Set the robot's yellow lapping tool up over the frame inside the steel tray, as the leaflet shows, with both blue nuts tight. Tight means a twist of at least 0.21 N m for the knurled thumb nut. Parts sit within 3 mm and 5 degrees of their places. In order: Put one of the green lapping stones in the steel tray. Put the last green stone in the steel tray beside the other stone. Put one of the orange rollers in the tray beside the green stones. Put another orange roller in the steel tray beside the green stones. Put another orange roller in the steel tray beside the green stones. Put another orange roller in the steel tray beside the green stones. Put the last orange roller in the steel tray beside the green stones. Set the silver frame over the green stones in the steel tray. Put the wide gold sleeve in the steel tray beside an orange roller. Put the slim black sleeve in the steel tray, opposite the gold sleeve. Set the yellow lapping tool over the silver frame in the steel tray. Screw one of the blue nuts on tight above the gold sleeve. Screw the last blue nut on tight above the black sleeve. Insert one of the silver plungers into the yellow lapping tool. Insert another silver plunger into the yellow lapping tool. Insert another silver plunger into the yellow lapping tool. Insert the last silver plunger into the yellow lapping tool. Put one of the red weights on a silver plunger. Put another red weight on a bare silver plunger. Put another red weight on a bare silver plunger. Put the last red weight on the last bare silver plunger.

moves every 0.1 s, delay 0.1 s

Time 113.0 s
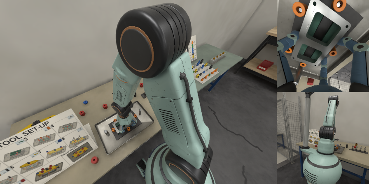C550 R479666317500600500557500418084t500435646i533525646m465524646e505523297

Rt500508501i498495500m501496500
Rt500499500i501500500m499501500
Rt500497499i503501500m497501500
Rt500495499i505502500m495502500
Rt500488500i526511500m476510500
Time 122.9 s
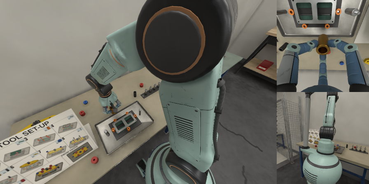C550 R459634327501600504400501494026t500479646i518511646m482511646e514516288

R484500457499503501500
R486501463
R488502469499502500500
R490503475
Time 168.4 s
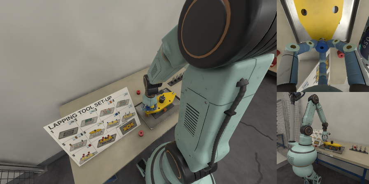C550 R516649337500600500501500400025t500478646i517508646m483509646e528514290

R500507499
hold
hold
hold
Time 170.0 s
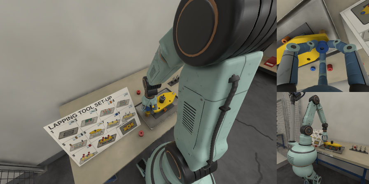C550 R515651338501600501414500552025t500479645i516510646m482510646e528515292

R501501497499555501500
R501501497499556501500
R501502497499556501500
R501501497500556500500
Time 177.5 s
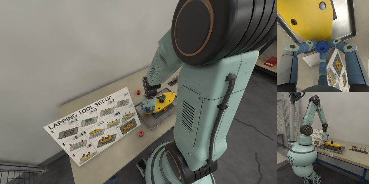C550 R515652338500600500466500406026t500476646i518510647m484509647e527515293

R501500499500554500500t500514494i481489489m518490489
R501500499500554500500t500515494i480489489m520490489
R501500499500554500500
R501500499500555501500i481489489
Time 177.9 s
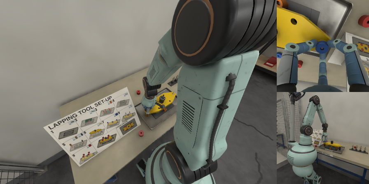C550 R515652338500600500408500462025t500477646i517510646m483509647e527515293

R501500498500555501500
R501500498499555501500
R500500498499555501500
R500500497500555500500
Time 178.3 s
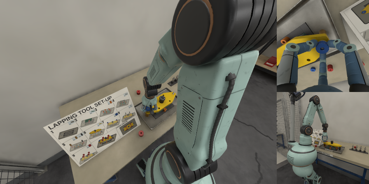C550 R515652338500600500415500552025t500478646i517510646m483510647e527515293

R500500497500555500500
R500500497499554501500
R500500497499554501500
R499500497500555500500
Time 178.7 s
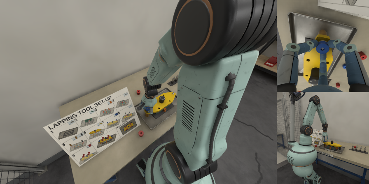C550 R515652338500600500481500598025t500478646i517511647m483511647e527515293

R499500497500555500500
R499500498500555501500
R499500498500556501500
R499500498500555501500
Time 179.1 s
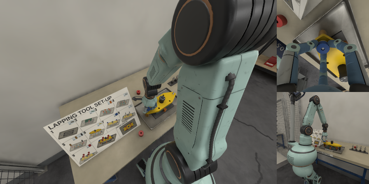C550 R516652338501600500560499580025t500479646i517512647m484511647e527515293

R499500498500555501500t500511495m521486487
R499500498500555501500
R498500499500555501500
R498500499500555500500
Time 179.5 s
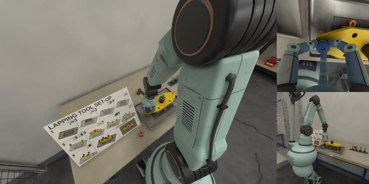C550 R516652338500600500598500519025t500479646i518511647m485511647e527515293

R499500499500554500500
R499500499500555501500i479489488m519488488
R499500500500555501500
R499500500500552501500
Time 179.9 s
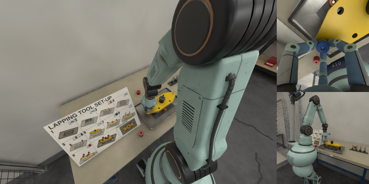C550 R516652338500600500580500440025t500478646i519510647m485510646e527515293

R499500500500531500500
R499500500500511500500
Rt500511495i481492491m516491491
Rt500510496i483493492m514492492
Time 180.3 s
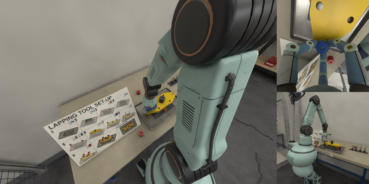C550 R515652338500600500541500409025t500477646i518510647m485510646e527515293

Rt500508497i486494494m511493494
Rt500503499i495498498m504498498
Rt500499500i501500500m499500500
Rt500497500i503501500m498501500
Rt500495500i504502500m496502500
R500500500
Rt500499500
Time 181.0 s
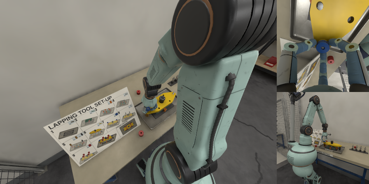C550 R515652338500600500542500409033t500473646i522512647m482512646e527515293

Ri502501500m495502500
R500500500500496500500
R500500500500477500500
R500500500500456499500i500501500
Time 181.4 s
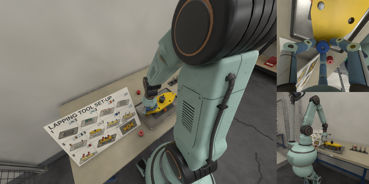C550 R515652338500600500548500412038t500473646i524513647m477513647e527515293

R500500500500447499500
R500500500500446500500t500499500
R500500500500445500500
R500500500500446499500
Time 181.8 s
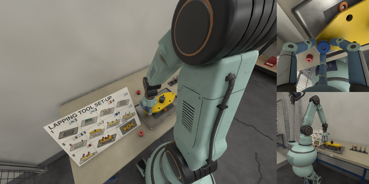C550 R515652338500600500593500464039t500473646i524514647m476514647e527515293

R500500500500446499500
R500499500500446500500
R500499500500445500500
R500500500500445499500
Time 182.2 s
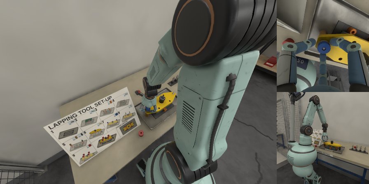C550 R515652338500600501590500544040t500472646i524514647m476514647e527515293

R500500500500445499500
R500500501499445500500
R500500501499446500500
R500500500500446499500
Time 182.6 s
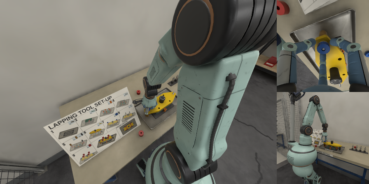C550 R515652338500600500516500599040t500472646i524514647m476514647e527515293

R500500500500446499500
R500500500500445500500
R500500500500445500500
R500500500500445499500
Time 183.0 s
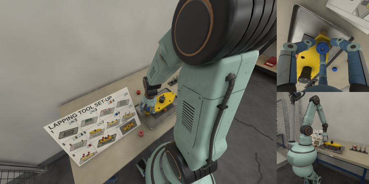C550 R515652338500600500438500578040t500472646i524514647m476514647e527515293

R500500500500446499500
R500500500500446500500
R500500500500445500500
R500500500500446499500
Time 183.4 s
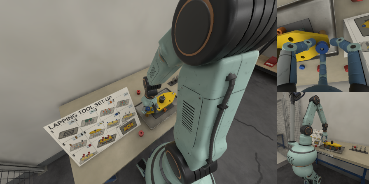C550 R515652338500600500400500507040t500472646i524514647m476514647e527515293

R500500500500445499500
R500500500500445500500
R500500501500445500500
R500500501500445499500
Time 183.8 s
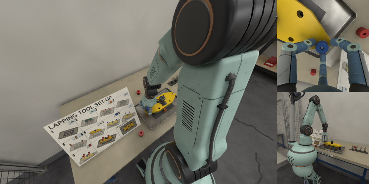C550 R515652338500600500428500430040t500472646i524514647m476514647e527515293

R500500500500446499500
R500500499500449500500
R500500500500468500500
hold
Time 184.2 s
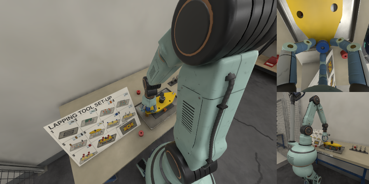C550 R515652338500600500497500400040t500472646i524514647m476514647e527515293

R500500500
R500500500500500500500
hold
Rt500504500i495497499m504497500
hold
Rt500504500i495497500m504497500
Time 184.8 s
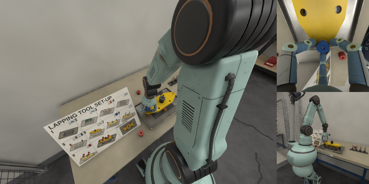C550 R515652338500600500501500400038t500473646i523514647m477514647e527515293

Rt500504500i496497500m504498500
Rt500504500i501500500m504498500
Rt500504500i501500500m504498500
R500500500t500501500i498498499m502499499
Rt500505498i490494496m508495496
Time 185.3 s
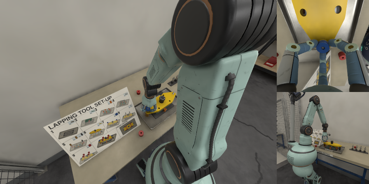C550 R515652338500600500501500400029t500478647i520512647m482511647e527515293

Rt500509496i484491493m512493493
Rt500511495m513492493
R500500500500504500500
R500499500500523500500i486492493m513492493
R500499500500544501500i486491493
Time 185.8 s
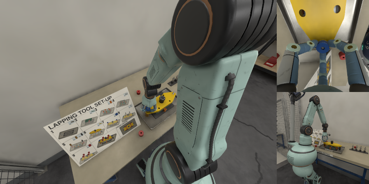C550 R515652338501600500494500400025t500479646i518511646m483510646e527515293

R500500500501553501500t500512495i485491492m515491492
R500500500500554500500t500513494i483490491m516490491
R500499499500554500500t500514493i482489490m518489490
R500499499500555500500
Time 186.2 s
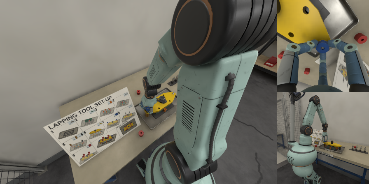C550 R515652338500600500424500435025t500479646i517510646m483510646e527515293

R500500499500555501500t500515493
R501499499500555501500
R501499499500555501500
R500500499500554501500
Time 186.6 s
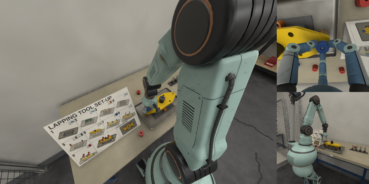C550 R515652338500600500401500512025t500479646i517511646m483510646e527515293

R500499498500555501500
R500499498499555500500
R500500498499555500500
R499500498500554501500
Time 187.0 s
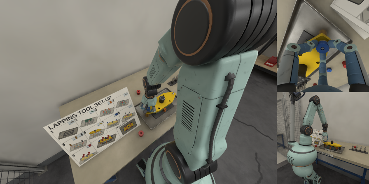C550 R515652338501600500443500582025t500479646i517511646m482510646e527515293

R499499498500555501500i484487490m519489489
R499499498500555501500
R499500499500554500500
R499500499500554500500
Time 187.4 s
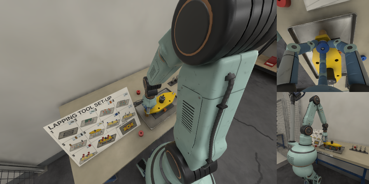C550 R515652338500600500523500597025t500480646i517511646m483510646e527515293

R498499499500555501500
R498499499500554501500
R498500499500554501500
R498500499500555500500
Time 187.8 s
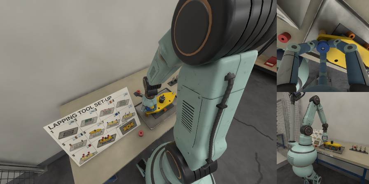C550 R515652338500600500587500549025t500480646i517511646m483511646e527515294

R499499500500554500500
R499499500501555501500
R499500500501555501500t500513494m517487490
R499500500500555500500
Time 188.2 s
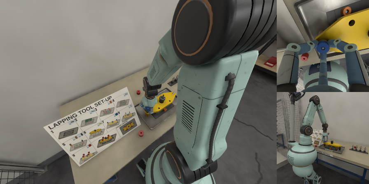C550 R516652338500600500595500468025t500480646i518511646m484511646e527515293

R499499501500554500500
R499499501500551501500
R499500501500532501500
R500500501500511500500
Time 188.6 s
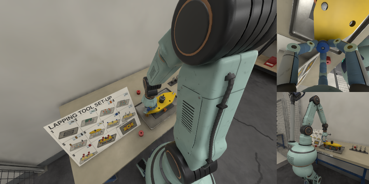C550 R515652338500600500546500411025t500479646i518510646m484510646e527515294

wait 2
Rt500511495i486491493m512490493
Rt500504499i495497498m504497498
Rt500499500i501500500m499501500
Rt500497500i503501500m498502500
R500500500t500495500i504502500m496502500
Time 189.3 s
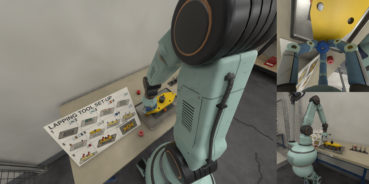C550 R515652338500600500542500409026t500479646i518511646m483511646e527515294

hold
Rt500498500
Rt500499500i502501500m497501500
R500500500500496500500t500499500
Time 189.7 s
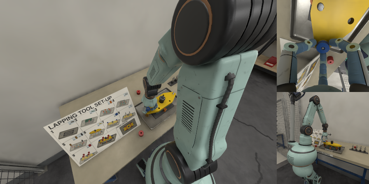C550 R515652338500600500543500410035t500474646i522513647m479513646e527515294

R500500500500477500500m498501500
R500500500500456500500
R500500500500447499500
R500500500500445499500
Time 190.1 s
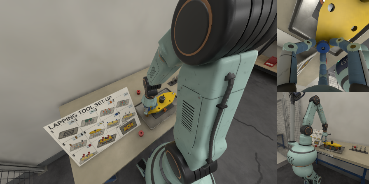C550 R515652338500600500571500429038t500473646i523513647m477514646e527515294

R499500500500445500500
R500499500500446500500
R500499500500446500500
R500500500500446500500
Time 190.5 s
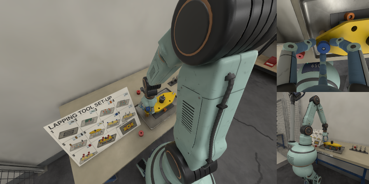C550 R515652338500600500600500506038t500473646i524513647m477514646e527515293

R500500500500445499500
R500500500500445499500
R500500500500446500500
R500500500500446500500
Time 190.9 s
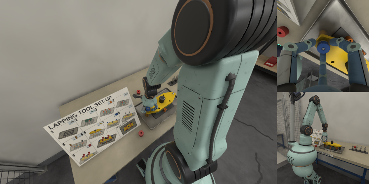C550 R515652338500600500562499578039t500473646i524513647m477514646e527515293

R500500500500445499500
R500500500500445499500
R500500500500445499500
R500500500500445499500
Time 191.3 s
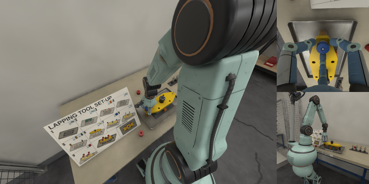C550 R515652338500600501484500599039t500473646i524513647m477514646e527515293

R500500500499445499500
R500500500499446500500
R500500500500445500500
R500500500500445499500
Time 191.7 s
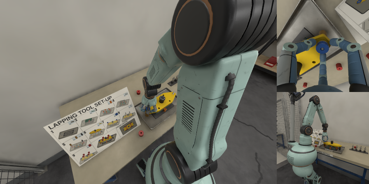C550 R515652338500600500423500563039t500473646i524513647m477514646e527515293

R500499500500445499500
R500500500500445500500
R500500500500445500500
R500500500500446499500
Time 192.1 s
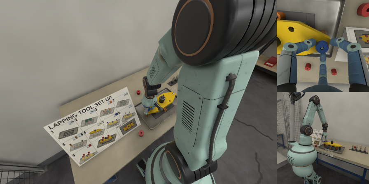C550 R515652338500600500403500474039t500473646i524513647m477514646e527515293

R500500500500445499500
R500500500500445500500
R500500500500446500500
R500500500500449499500
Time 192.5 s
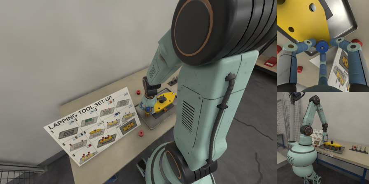C550 R515652338500600500454500411039t500473646i524513647m477514646e527515293

R500500500500468500500
hold
hold
hold
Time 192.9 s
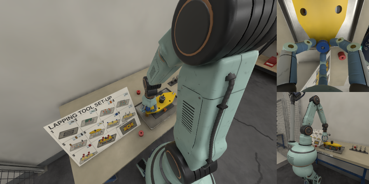C550 R515652338500600500502500400039t500473646i524513647m477514646e527515293

Rt500505500i496498500m504497500
hold
Ri496498500
Rt500499500i496498500m504498500
Rt500499500i499500500m504498500
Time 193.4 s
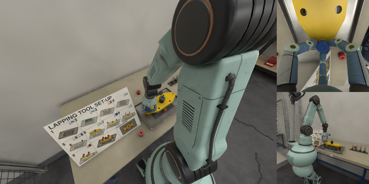C550 R515652338500600500502500400032t500476647i521512647m480512646e527515293

Rm504498500
Rm504498500
Rt500503499i495497498m503498498
Rt500509497i488493495m510494495
Rt500513494i483490491m515491491
R500500500500512500500t500511496i486492493m513493493
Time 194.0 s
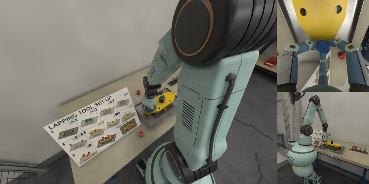C550 R515652338500600500501500400029t500476647i520511647m483510647e527515293

R500499500500534500500t500510496
R500499500500550500500
R500500500500555500500i485493493m513492493
R500499500500554500500t500512495i483492492m515491492
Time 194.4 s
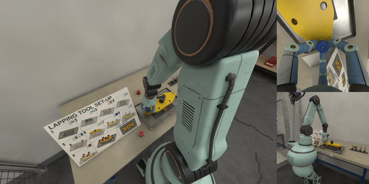C550 R515652338500600500458500409026t500477646i519510646m484510646e527515293

R501499500500554500500t500513494i481492490m517490490
R501500499500554501500t500514494i481491490m518489490
R500500499500555501500i481491490
R500499499500555500500
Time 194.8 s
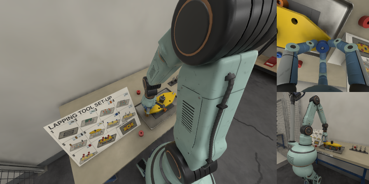C550 R515652338500600500404500470025t500478646i518510646m484509646e527515293

R500499499500555500500
R500500499500554501500
R500500498500555501500
R500499498500555501500
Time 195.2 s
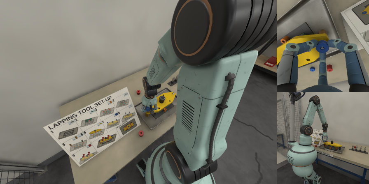C550 R515652338500600501414500551025t500478646i518510646m483509646e527515293

R500499498500555501500
R500500498499555501500
R499500499499554501500
R499499499500556500500
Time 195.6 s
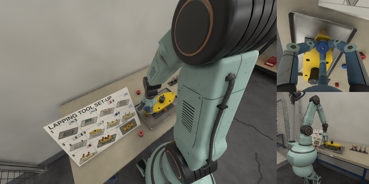C550 R515652338500600500480500598025t500479646i517511646m483510647e527515293

R499499498500556500500
R499500499500554501500
R499500499500554501500
R499499499500554501500
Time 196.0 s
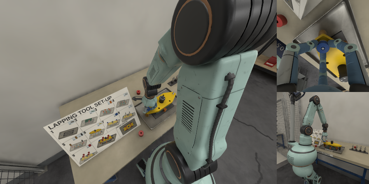C550 R516652338501600500560500580025t500479646i518511646m483510647e527515294

R499500499500555501500
R499500499500555500500i481491490m519488489
R499499499500555500500
R499500500501555501500
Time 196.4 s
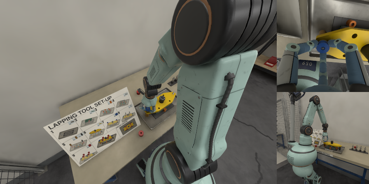C550 R516652338500600500600500510025t500479646i518511646m484510646e527515294

R499500500501555501500
R499499500500555500500
R499500500500555500500
R499500500500542500500
